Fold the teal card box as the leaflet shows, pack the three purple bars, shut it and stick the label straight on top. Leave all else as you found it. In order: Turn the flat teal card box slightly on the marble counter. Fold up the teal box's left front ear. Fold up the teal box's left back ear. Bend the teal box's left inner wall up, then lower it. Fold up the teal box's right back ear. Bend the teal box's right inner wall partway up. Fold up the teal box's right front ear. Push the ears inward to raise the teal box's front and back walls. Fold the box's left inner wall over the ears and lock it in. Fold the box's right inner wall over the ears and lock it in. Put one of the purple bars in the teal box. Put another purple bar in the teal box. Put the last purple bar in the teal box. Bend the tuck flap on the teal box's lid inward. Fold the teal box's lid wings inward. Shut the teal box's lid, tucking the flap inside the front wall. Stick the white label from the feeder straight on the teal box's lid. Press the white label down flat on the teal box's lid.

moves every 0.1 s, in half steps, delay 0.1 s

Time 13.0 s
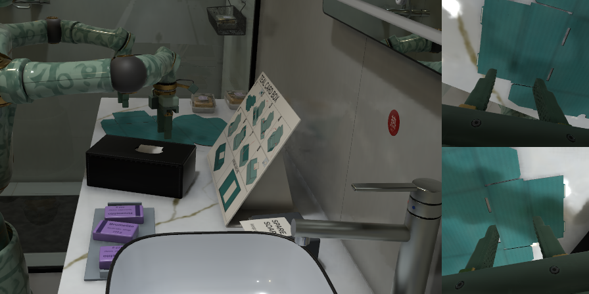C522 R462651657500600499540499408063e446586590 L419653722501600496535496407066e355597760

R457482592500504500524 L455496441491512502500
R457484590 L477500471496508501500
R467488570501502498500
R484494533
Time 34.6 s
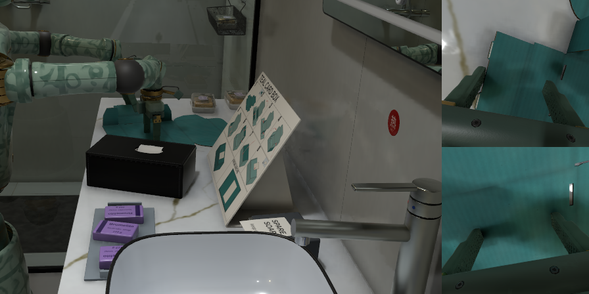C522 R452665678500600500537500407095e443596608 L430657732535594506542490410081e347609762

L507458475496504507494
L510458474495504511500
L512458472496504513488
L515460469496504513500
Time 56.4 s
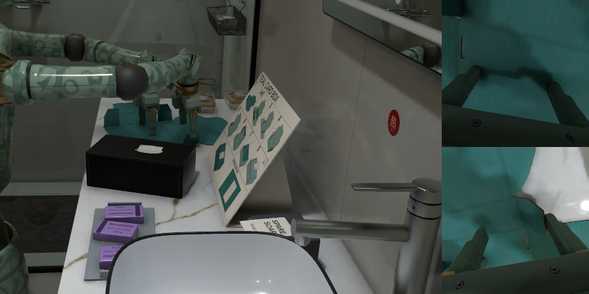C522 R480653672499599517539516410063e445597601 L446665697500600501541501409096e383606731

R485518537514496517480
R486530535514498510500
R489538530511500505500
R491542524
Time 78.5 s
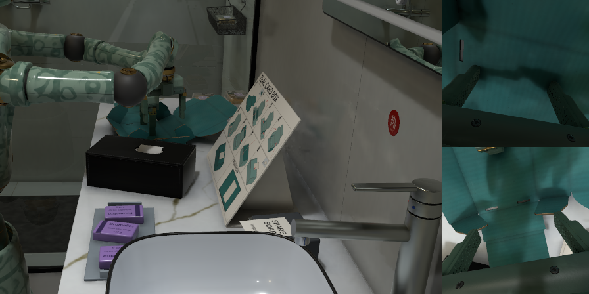C522 R465641661503600501592496538110e447597592 L446665697501600501538501407096e383606731

R544506519
hold
R506502500
hold
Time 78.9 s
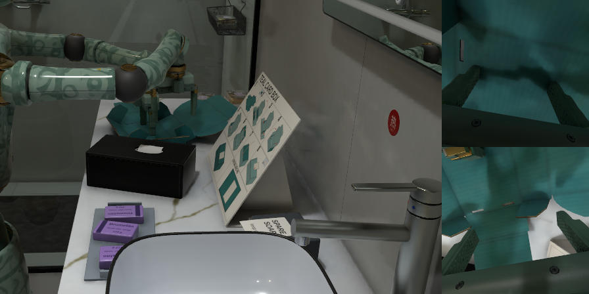C522 R471641663503600501592497538110e446597596 L446665697500600501538501407096e383606731

R506506502
R517524507
R526542510499500502500
R519552507499500504500
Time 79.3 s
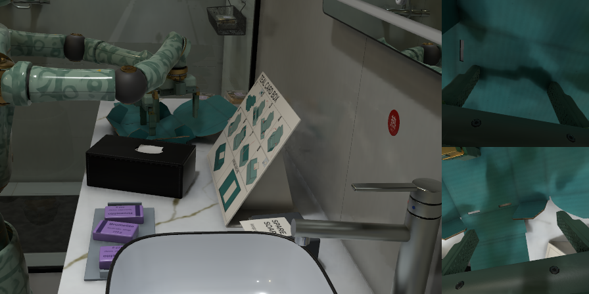C522 R473645664502600501592498538110e446600598 L446665697500600501538501407096e383606731

R504552501498500506500
R489540495
R479522492499500504500
R472496488495500511500
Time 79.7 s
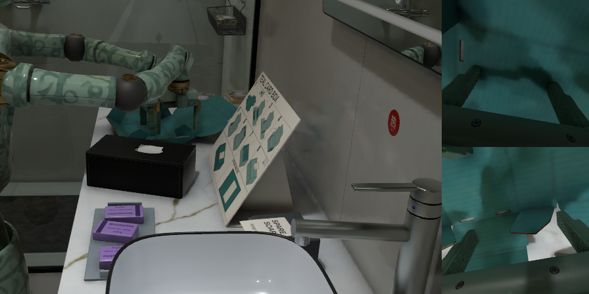C522 R471653663499600500592501538110e445604597 L446665697500600501538501407096e383606731

R467480486492500521500
R463478485491500524500
R459484482489500524500
R457494481490500520500
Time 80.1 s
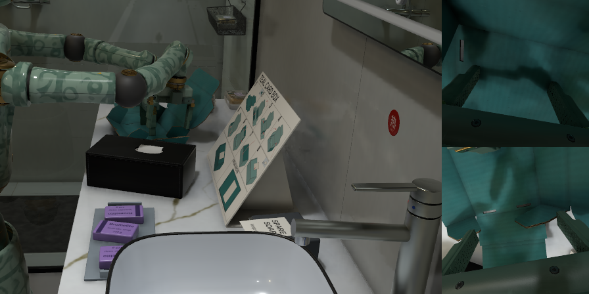C522 R463648660485599494591516538110e446600597 L446665697500600501538501407096e383606731

R457506481494500513500
R457514481498500506500
R461520483499500502500
R476520489499500502500
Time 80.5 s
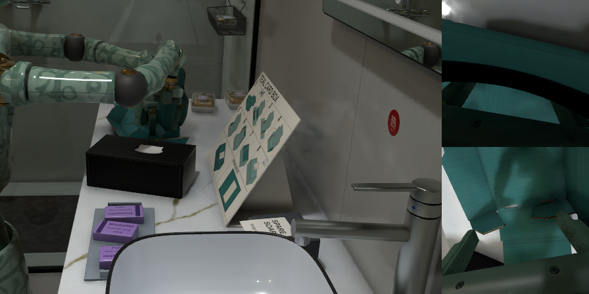C522 R455648657483598494591518537110e447600591 L446665697500600501538501407096e383606731

R489516495
hold
hold
R495520496502498492500
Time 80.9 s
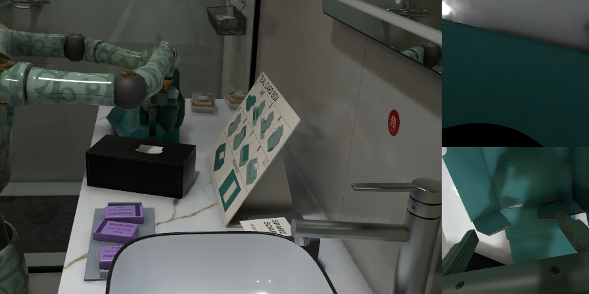C522 R454649656484599494591517537110e447600590 L446665697500600501538501407096e383606731

R497526497508498479500
R510520503506500485500
R528514510501500496491
R535516514499500498500
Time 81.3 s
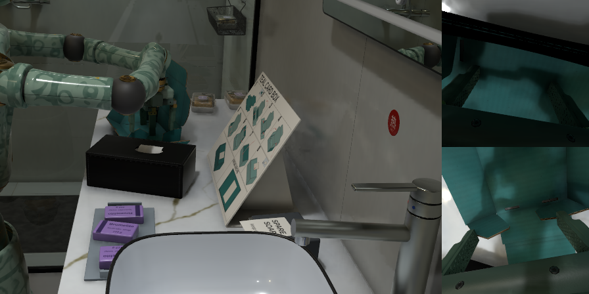C522 R456649657496600499592504539103e447602587 L446665697501600501538501407096e383606731

R530520513499500496477
R522526510
R515526506501500496476
R511530505
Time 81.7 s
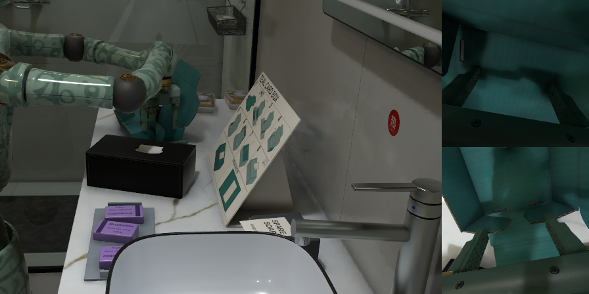C522 R460650659499600499592502539055e447603590 L446665697501600501538501407096e383606731

R508524507501500498500
R507526506
hold
R506524502499500502500
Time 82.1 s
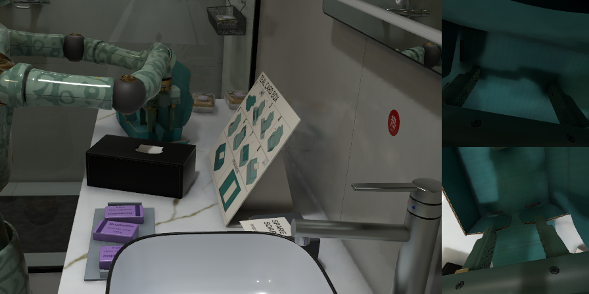C522 R460651659501600500592500539055e446603590 L446665697501600501538501407096e383606731

hold
R504524501499500502490 L500526500
R502526501499500504500 L500502500
R501522502 L500472500
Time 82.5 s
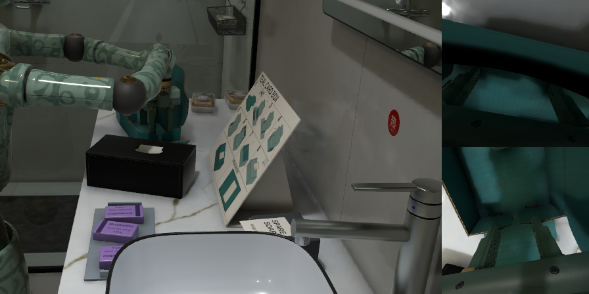C522 R460651659500600500592500539043e447603589 L446665697500600501538501407096e383606731

R502522501499500504500 L498430501500500500500
L493404510499500498470
L480420542502500492500
L466448574504500487460
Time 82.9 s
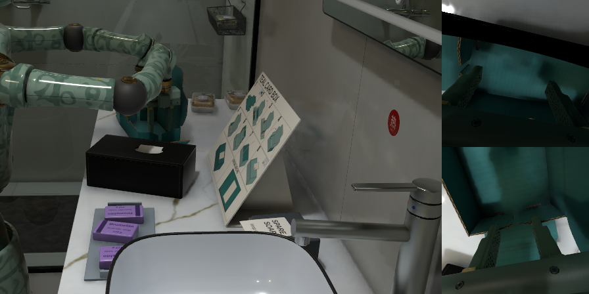C522 R460651659499600501592500538044e447603589 L444648701503600502538501407066e380596737

L458468594504500485469
L455476599507500483460
L455480599509500482472
L458482596509500484500
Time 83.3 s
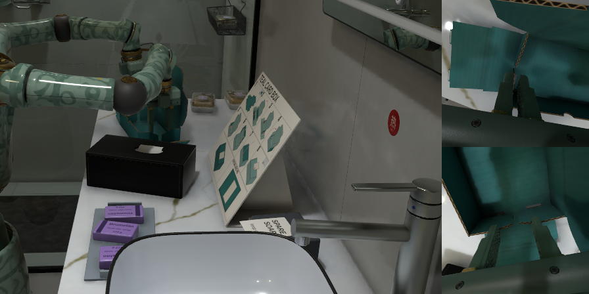C522 R460651659499600501592500538044e447603589 L434641721517598507538500407004e363594755

L475490559505498491500
hold
hold
L504504501
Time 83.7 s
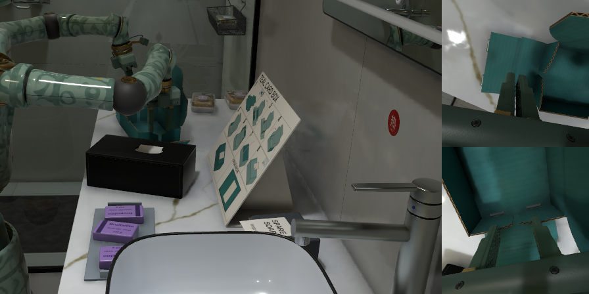C522 R460651659499600501592500538044e447603589 L430640728522597509539500408004e356594759

L500506508
L491520539499500502500
L483534572
L479544586499500502500
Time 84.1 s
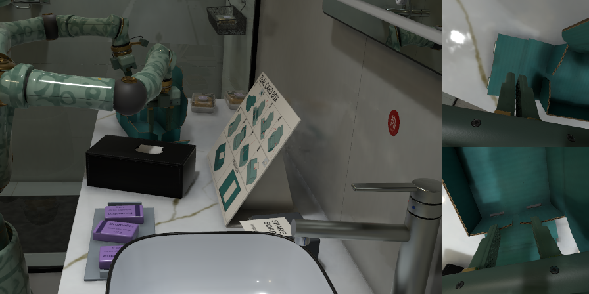C522 R460651659499600501592500538044e447603589 L428643737521597509539500408004e351597762

L482550576
L490558549499500502500
L498562520
L503564505
